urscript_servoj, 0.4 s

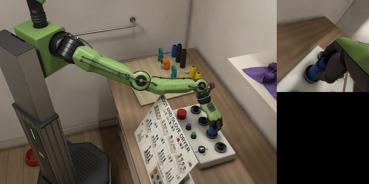R joints 40 54 30 -70 75, 386 -775 124, 1 -8 -100, -36 -93 7, 29, tips 15 24 124, 23 69 125, 6 68 124, -10 43 55. Torso joints 763. Base. Camera -553 -1100 1187, 56 49 -67, 64 -77 -2
servoj([0.6934, 0.9476, 0.5271, -1.2190, 1.3165])
rq_move(178)
set_thumb([0.015, 0.024, 0.124])
set_index([0.023, 0.069, 0.125])
set_middle([0.006, 0.068, 0.124])
set_ring([-0.010, 0.043, 0.055])
set_torso([0.763])
set_base([0.000, 0.000, 0.0000])

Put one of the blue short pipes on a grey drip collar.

servoj([0.6965, 0.9462, 0.5224, -1.2159, 1.3153])
rq_move(164)
set_thumb([0.016, 0.021, 0.124])
set_index([0.023, 0.072, 0.125])
set_middle([0.006, 0.071, 0.125])
set_ring([-0.010, 0.043, 0.056])
set_base([0.000, 0.000, -0.0001])
